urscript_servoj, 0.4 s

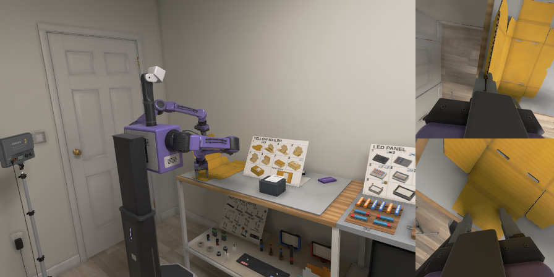R joints 79 30 75 111 -100 -72 65, 429 -2 27, 22 22 -95, 71 -71 0, 64. L joints 128 8 32 66 -21 -77 52, 646 162 249, 18 12 -98, -1 -99 -13, 6. Torso joints 803. Base. Camera -808 -1257 655, 71 67 -20, 68 -73 -6
servoj([1.3811, 0.5171, 1.3054, 1.9438, -1.7492, -1.2573, 1.1396]) # right
rq_move(82) # right
servoj([2.2293, 0.1346, 0.5602, 1.1495, -0.3713, -1.3514, 0.9000]) # left
rq_move(237) # left
set_torso([0.803])
set_base([0.000, 0.000, 0.0000])

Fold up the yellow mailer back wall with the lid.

servoj([1.3675, 0.5113, 1.2978, 1.9271, -1.7605, -1.2455, 1.1268]) # right
rq_move(81) # right
servoj([2.2176, 0.3081, 0.6228, 1.1927, -0.3121, -1.2547, 0.7753]) # left
rq_move(186) # left
set_base([0.000, 0.000, -0.0001])
